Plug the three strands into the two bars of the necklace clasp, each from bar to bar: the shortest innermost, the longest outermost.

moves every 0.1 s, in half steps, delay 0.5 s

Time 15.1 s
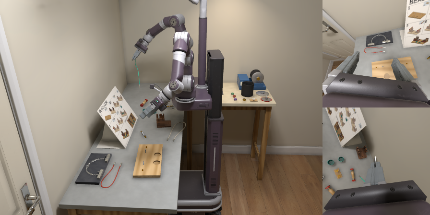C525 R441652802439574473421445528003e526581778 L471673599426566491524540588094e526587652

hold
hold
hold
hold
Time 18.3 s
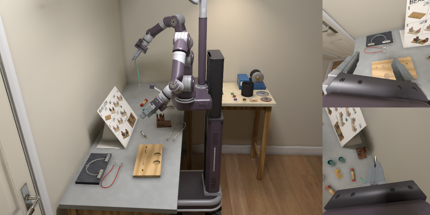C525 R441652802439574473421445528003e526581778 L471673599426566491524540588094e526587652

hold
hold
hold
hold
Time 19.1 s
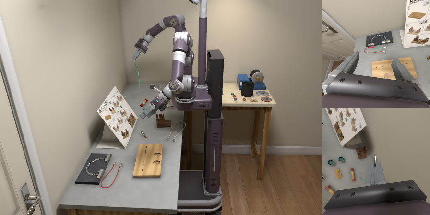C525 R441652802439574473421445528003e526581778 L471673599426566491524540588094e526587652

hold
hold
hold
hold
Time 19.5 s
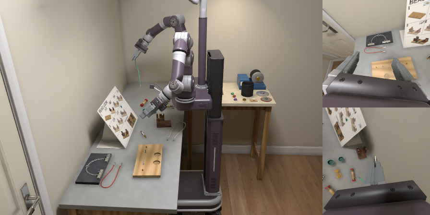C525 R441652802439574473421445528003e526581778 L471673599426566491524540588094e526587652

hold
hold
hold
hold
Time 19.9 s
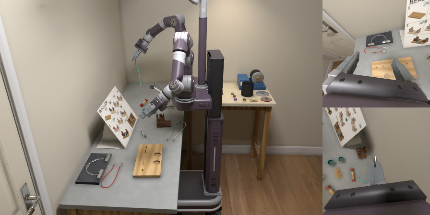C525 R441652802439574473421445528003e526581778 L471673599426566491524540588094e526587652

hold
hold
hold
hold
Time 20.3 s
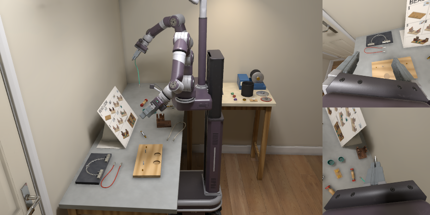C525 R441652802439574473421445528003e526581778 L471673599426566491524540588094e526587652

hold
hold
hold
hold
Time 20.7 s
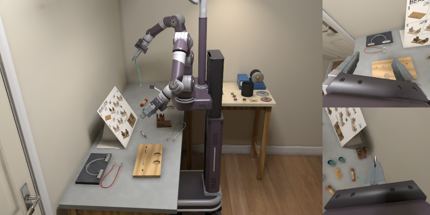C525 R441652802439574473421445528003e526581778 L471673599426566491524540588094e526587652

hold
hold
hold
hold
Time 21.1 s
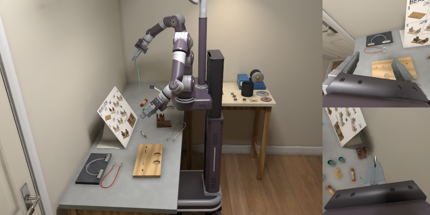C525 R441652802439574473421445528003e526581778 L471673599426566491524540588094e526587652

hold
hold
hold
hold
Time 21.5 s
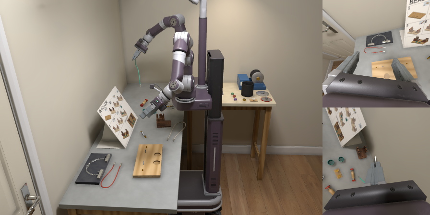C525 R441652802439574473421445528003e526581778 L471673599426566491524540588094e526587652

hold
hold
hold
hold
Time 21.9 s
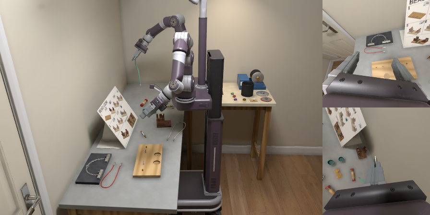C525 R441652802439574473421445528003e526581778 L471673599426566491524540588094e526587652

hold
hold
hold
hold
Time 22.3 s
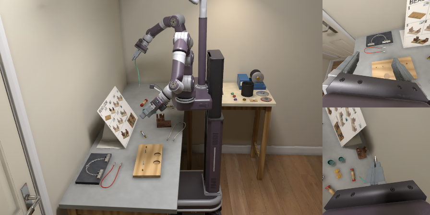C525 R441652802439574473421445528003e526581778 L471673599426566491524540588094e526587652

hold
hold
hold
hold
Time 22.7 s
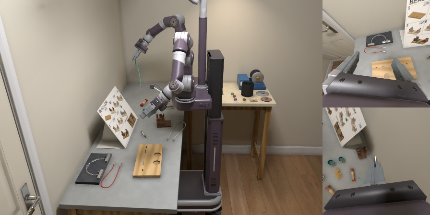C525 R441652802439574473421445528003e526581778 L471673599426566491524540588094e526587652

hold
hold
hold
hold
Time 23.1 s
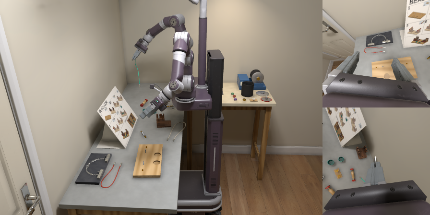C525 R441652802439574473421445528003e526581778 L471673599426566491524540588094e526587652

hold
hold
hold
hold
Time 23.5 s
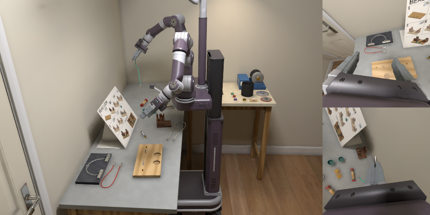C525 R441652802439574473421445528003e526581778 L471673599426566491524540588094e526587652

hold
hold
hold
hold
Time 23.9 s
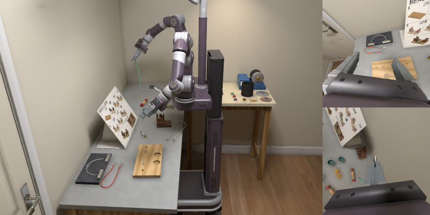C525 R441652802439574473421445528003e526581778 L471673599426566491524540588094e526587652

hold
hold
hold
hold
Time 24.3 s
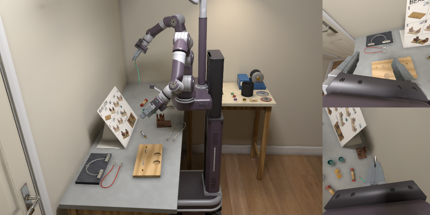C525 R441652802439574473421445528003e526581778 L471673599426566491524540588094e526587652

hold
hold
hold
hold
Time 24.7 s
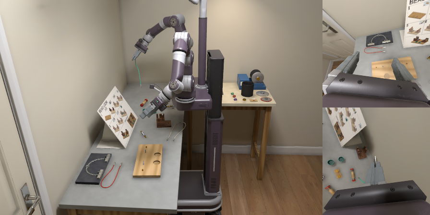C525 R441652802439574473421445528003e526581778 L471673599426566491524540588094e526587652

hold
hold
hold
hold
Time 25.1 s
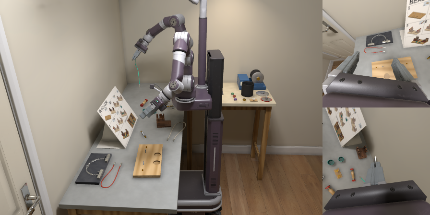C525 R441652802439574473421445528003e526581778 L471673599426566491524540588094e526587652

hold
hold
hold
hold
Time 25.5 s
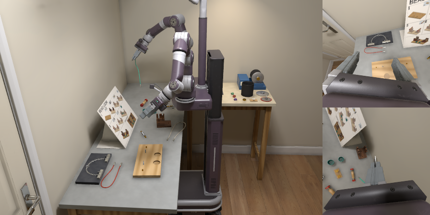C525 R441652802439574473421445528003e526581778 L471673599426566491524540588094e526587652

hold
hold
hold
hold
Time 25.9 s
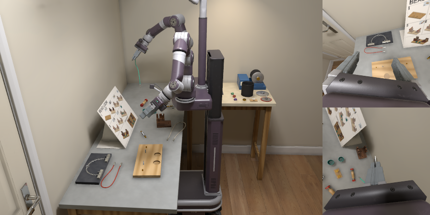C525 R441652802439574473421445528003e526581778 L471673599426566491524540588094e526587652

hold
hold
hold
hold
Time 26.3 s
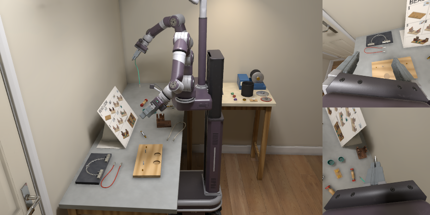C525 R441652802439574473421445528003e526581778 L471673599426566491524540588094e526587652

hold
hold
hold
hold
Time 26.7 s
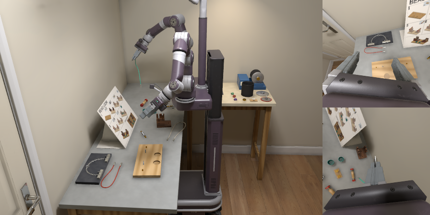C525 R441652802439574473421445528003e526581778 L471673599426566491524540588094e526587652

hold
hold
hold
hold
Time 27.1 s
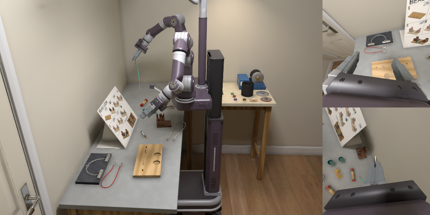C525 R441652802439574473421445528003e526581778 L471673599426566491524540588094e526587652

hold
B500502500
B498506500
B496513500
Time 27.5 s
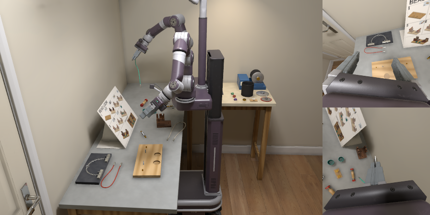C525 R441652802439574473421445528003e526581778 L471673599426566491524540588094e526587652

R502498496 B495521499
B493528499
B491535499
B489541499
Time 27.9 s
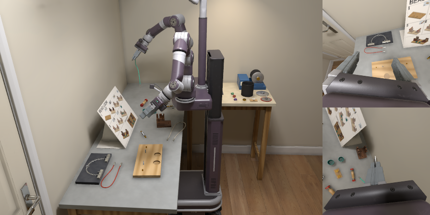C525 R441652802439574473421445528003e526581778 L471673599426566491524540588094e526587651

B488548499
B487553498
B486558498
B485562498
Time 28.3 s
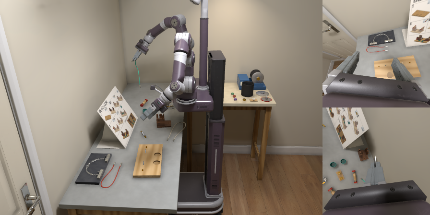C525 R443652793439574473421445529003e528581767 L473673590426567491525540588094e528587640

B483565498
B482569498
B482571498
B482573498
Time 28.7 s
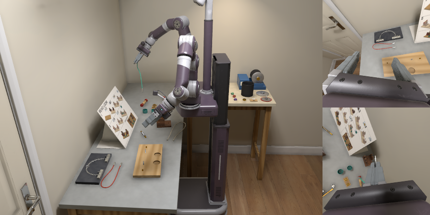C525 R448652773439574473421445529003e533581745 L477673570426566491525540588094e532587619

B482573498
B481574498
B482573498
B482572498
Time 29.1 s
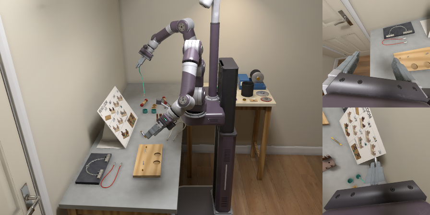C525 R453652749439574474421445529003e538581724 L481673546426567491525540588094e536587598

B483569498
B483566498
B484562498
B485559498
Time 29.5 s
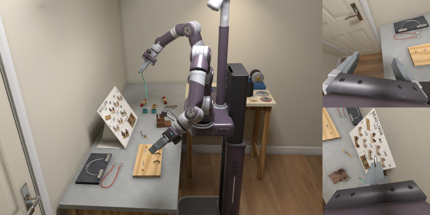C525 R461652715438574474422445530003e546581686 L487673511426567492526540588094e544587560

B486554498
B488548499
B489543499
B491537499
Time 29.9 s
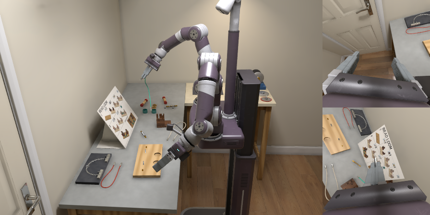C525 R467652686438574475422445530003e552581658 L492673483426566493527540588094e549587532

B493530499
B495522499
B496515499
B498508500
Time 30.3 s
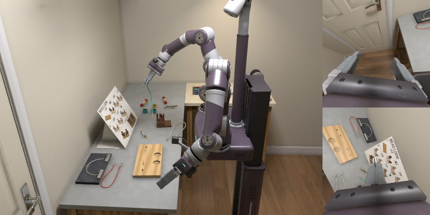C525 R472652664438574475422445530003e556581637 L496673461426566493527540588094e552587511

hold
hold
hold
hold
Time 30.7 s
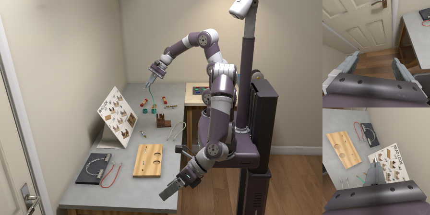C525 R474652653438574475422445531003e558581627 L498673449426566493527540588094e554587501

hold
hold
hold
hold
